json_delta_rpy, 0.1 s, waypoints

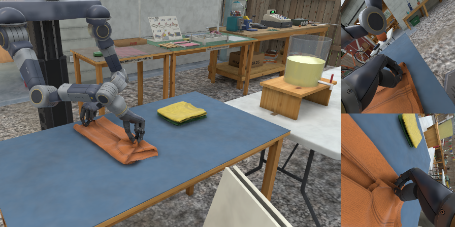R 606 39 33, 35 -11 -93, -4 99 -13, 0, tips 17 44 122, 24 57 125, 7 56 124, -10 43 56, -22 42 51. L 312 -23 22, 0 -30 -95, 0 95 -30, 0, tips 16 -44 122, 23 -56 125, 6 -53 124, -10 -43 56, -22 -42 51. Base. Camera 1480 -600 639, -66 63 -41, 68 73 3

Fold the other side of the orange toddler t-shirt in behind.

{"right": {"position": {"x": 0.4, "y": 0.7, "z": 0.3}, "rotation": {"roll": 0.5, "pitch": 0.4, "yaw": -0.7}, "thumb": {"thumb_x": 0.0, "thumb_y": 8.0, "thumb_z": -3.0}, "index": {"index_x": -1.3, "index_y": -6.4, "index_z": -2.5}, "middle": {"middle_x": -1.0, "middle_y": -5.5, "middle_z": -2.5}, "ring": {"ring_x": -0.1, "ring_y": -0.4, "ring_z": 0.9}, "little": {"little_x": 0.7, "little_y": -0.2, "little_z": 0.2}}, "left": {"rotation": {"roll": 0.5, "pitch": 0.0, "yaw": -0.1}, "thumb": {"thumb_x": -0.5, "thumb_y": 0.5, "thumb_z": 0.5}, "index": {"index_x": 0.1, "index_y": 1.5, "index_z": -0.5}, "middle": {"middle_x": 0.0, "middle_y": -1.5, "middle_z": 0.5}, "ring": {"ring_x": 0.0, "ring_y": 2.0, "ring_z": 4.5}, "little": {"little_x": 1.0, "little_y": 1.5, "little_z": 5.0}}, "base": {"forward": -0.3, "left": 0.0, "turn_left": 0.0}}
